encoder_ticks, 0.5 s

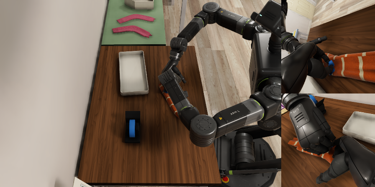R joints 97 39 -98 102 106 -36 36, 467 10 39, -46 50 -74, 82 55 -15, 70, tips 15 -12 123, 15 104 124, 6 43 75, -10 40 66, -21 39 60. L joints 94 39 -87 100 112 -57 -72, 487 44 39, 30 -16 -94, 47 88 0, 0, tips 15 -38 123, 17 -54 124, 7 -44 66, -10 -41 60, -21 -41 54. Torso joints 183. Base. Camera 421 1033 1078, 15 -66 -74, -98 -21 -1
3146,2490,935,3211,3251,1633,2461,70,15,-12,123,15,104,124,6,43,75,-10,40,66,-21,39,60,3120,2493,1053,3183,3321,1404,1224,0,15,-38,123,17,-54,124,7,-44,66,-10,-41,60,-21,-41,54,183,0,0,2048

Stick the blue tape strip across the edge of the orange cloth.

3143,2490,931,3214,3241,1642,2464,70,15,-12,123,15,106,124,6,43,75,-11,40,66,-21,39,60,3120,2493,1053,3183,3321,1404,1224,0,15,-40,123,17,-53,123,6,-44,66,-10,-41,59,-21,-41,54,183,0,0,2048
